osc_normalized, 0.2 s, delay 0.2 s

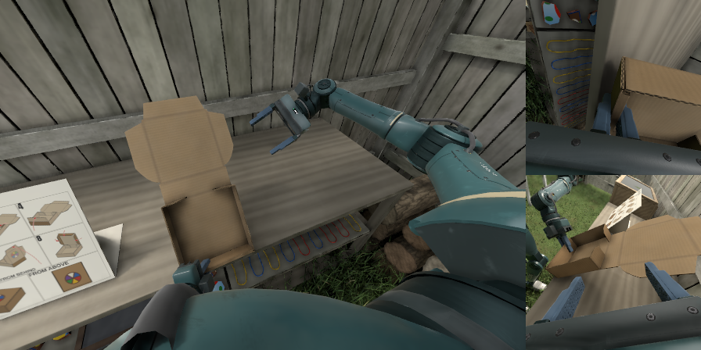R 533 -219 1119, -1 90 -43, 80 27 53, 92. L 360 31 856, 70 -33 -64, 68 1 73, 9. Base. Camera 105 -33 1408, 67 -29 -69, -39 -92 0

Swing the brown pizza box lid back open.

[0.064, 0.081, 0.321, 0.194, 0.412, -0.088, -0.67, -0.013, -0.029, -0.008, 0.006, -0.187, -0.006, 1.00, 0.000, 0.000, 0.000]
